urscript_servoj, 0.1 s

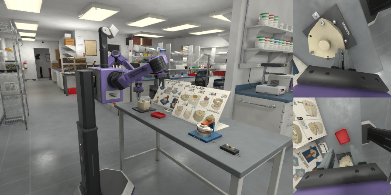R joints 134 56 65 115 79 112 107, 431 -220 262, 0 0 -100, -100 -1 0, 50. L joints 133 22 43 118 -44 -60 134, 407 88 100, 0 -1 -100, -75 66 0, 9. Torso joints 775. Base. Camera -401 -1299 471, 53 82 -22, 84 -54 1
servoj([2.3314, 0.9843, 1.1302, 2.0025, 1.3835, 1.9582, 1.8589]) # right
rq_move(119) # right
servoj([2.3277, 0.3772, 0.7478, 2.0669, -0.7621, -1.0438, 2.3323]) # left
rq_move(231) # left
set_torso([0.775])
set_base([0.000, 0.000, 0.0000])

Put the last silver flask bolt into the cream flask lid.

servoj([2.3310, 0.9837, 1.1300, 2.0016, 1.3836, 1.9581, 1.8585]) # right
servoj([2.3193, 0.3716, 0.7426, 2.0657, -0.7751, -1.0309, 2.3333]) # left
rq_move(255) # left
